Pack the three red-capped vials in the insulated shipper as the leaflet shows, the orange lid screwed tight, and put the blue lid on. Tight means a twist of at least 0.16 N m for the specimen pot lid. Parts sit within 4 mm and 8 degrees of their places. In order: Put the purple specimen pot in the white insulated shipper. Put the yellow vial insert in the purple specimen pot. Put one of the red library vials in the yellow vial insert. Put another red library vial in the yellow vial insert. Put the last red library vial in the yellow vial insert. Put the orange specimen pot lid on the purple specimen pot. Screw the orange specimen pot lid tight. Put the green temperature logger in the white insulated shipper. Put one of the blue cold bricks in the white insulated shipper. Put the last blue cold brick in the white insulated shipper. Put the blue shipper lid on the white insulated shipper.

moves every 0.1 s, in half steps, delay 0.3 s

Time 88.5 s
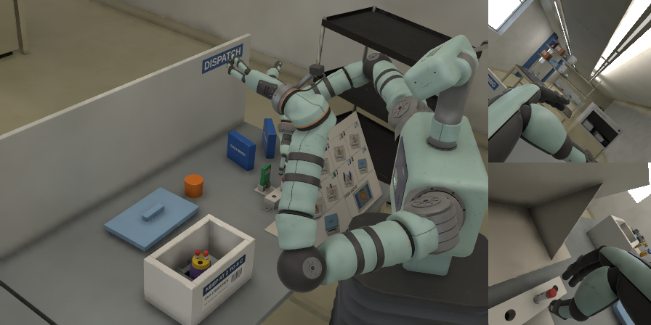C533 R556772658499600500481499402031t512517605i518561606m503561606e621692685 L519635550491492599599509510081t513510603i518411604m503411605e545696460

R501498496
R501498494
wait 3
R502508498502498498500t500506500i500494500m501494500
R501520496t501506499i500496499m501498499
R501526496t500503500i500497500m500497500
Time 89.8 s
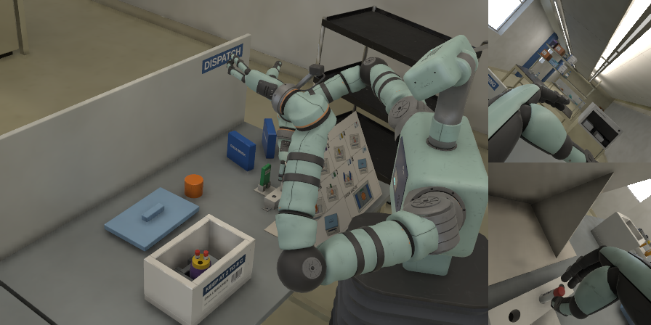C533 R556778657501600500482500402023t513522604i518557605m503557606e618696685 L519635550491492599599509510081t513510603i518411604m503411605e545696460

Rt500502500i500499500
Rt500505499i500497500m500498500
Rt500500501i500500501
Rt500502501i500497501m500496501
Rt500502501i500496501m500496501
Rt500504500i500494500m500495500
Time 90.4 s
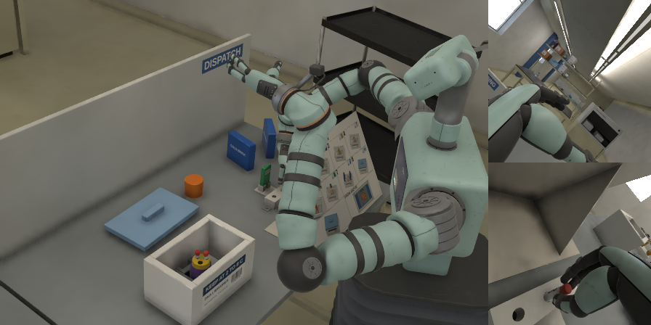C533 R556781657500600500482500402015t513526604i518553605m504554605e618697685 L519635550491492599599509510081t513510603i518411604m503411605e545696460

Rt500503499i500496499m500498499
Rt500507498i500495498m500498499
R502494498
R502482498t501506498
R502468498m500498499
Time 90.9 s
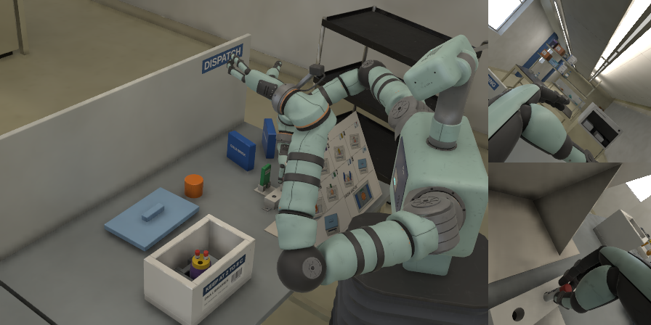C533 R556781657500600500482500402008t513529605i518549606m504549605e618697685 L519635550491492599599509510081t513510603i518411604m503411605e545696460

R502458498
R501452496500502500500
R495442485500504500500t501506499
R484434468500508500500
R472436446500514500500
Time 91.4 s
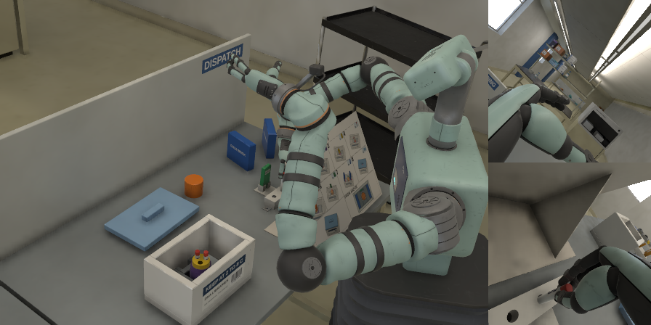C533 R556775657500600500482500402006t513530604i518548605m503549605e619694685 L519635550491492599599509510081t513510603i518411604m503411605e545696460

R463442429500520500500t501506498i499496498
R457450418500522500500t501507498i499495498
R453458415500524500500e460496493
R452464413498526500500m500497499e452494490
R454468413498526500500e443504488
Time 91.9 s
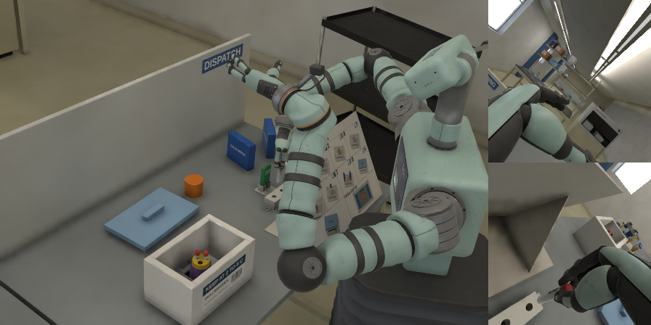C533 R550759646500600501471501404006t513530604i518548605m503549605e619687685 L519635550491492599599509510081t513510603i518411604m503411605e545696460

R454470411500524500500e438504484
R454474411500526502500e431502477
R454478411498526502500e426500470
R452480409498526500500
R452480409500526500500
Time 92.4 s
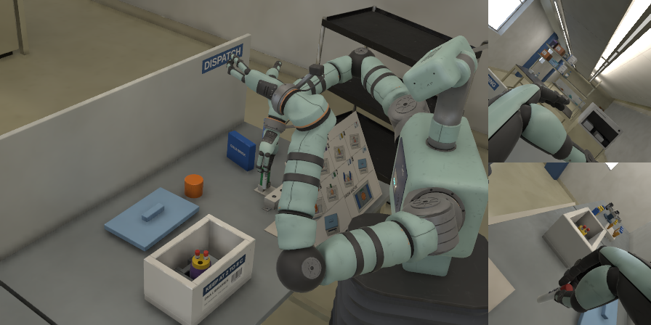C533 R537750622501600501450501414006t513530604i518548605m503549605e605687681 L519635550491492599599509510081t513510603i518411604m503411605e545696460

R452482411500526500500
R454484413500526502500
R455484415500526502500
R455486416500524502500
R458488420500524502500
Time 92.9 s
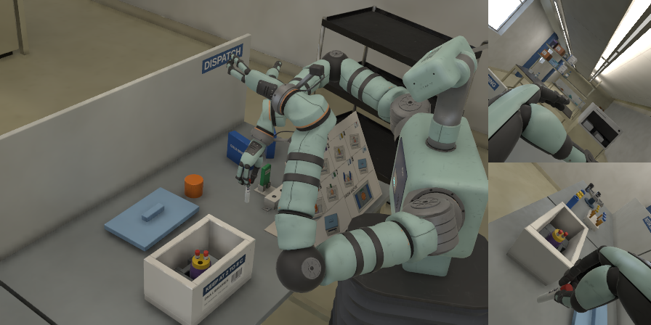C533 R523745596501600501430501429006t513530604i518548605m503549605e583686670 L519635550491492599599509510081t513510603i518411604m503411605e544696460

R458488422498524500500
R458490424498524500500
R461494428500522502500
R463494429500522502500
R464496433500520500500
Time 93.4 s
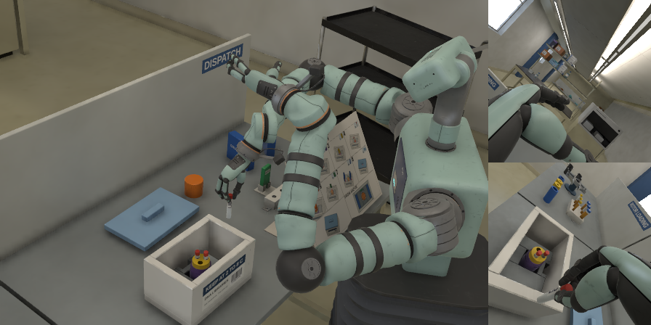C533 R511741573501600500416501446006t513530604i518548605m503549605e565685650 L519635550491492599599509510081t513510603i518411604m503411605e544696460

R465500437500518500500
R468506443500518502500
R473512452500516502500
R482516467500512500500
R491518483500508500500
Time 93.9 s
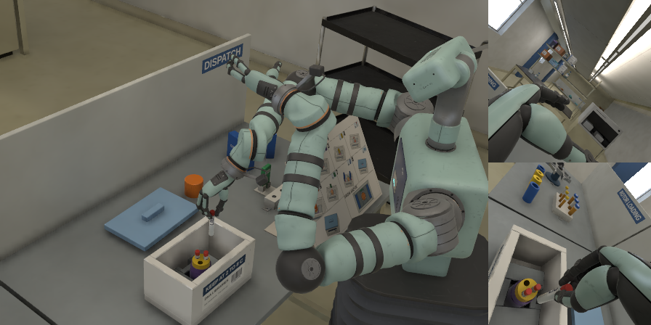C533 R500740552501600500407501464006t513530604i518548605m503549605e555685627 L519635550491492599599509510081t513510603i518411604m503411605e544696460

R497512496
hold
hold
hold
hold
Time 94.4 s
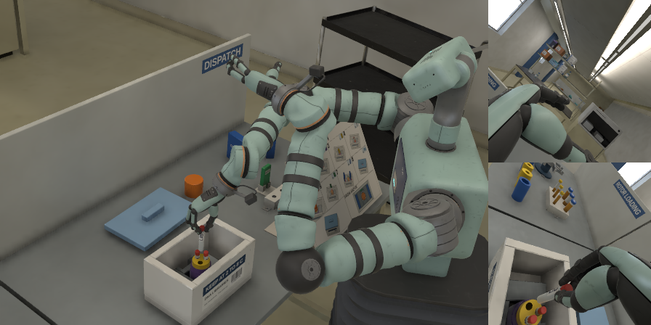C533 R496745543501600500404501473006t513530604i518548605m503549605e553688615 L519635549491492599599509510081t513510603i518411604m503411605e544696460

hold
R503498504
R503498506
hold
hold
hold
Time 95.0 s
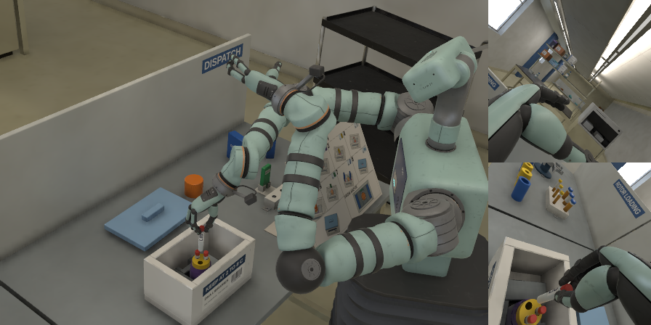C533 R496745544501600500404501473006t513530604i518548605m503549605e553688615 L519635549491492599599509510081t513510603i518411604m503411605e545696460

Rt500508497i500496499
R502504502
R503520504
R505532505
R505538503
R502534502
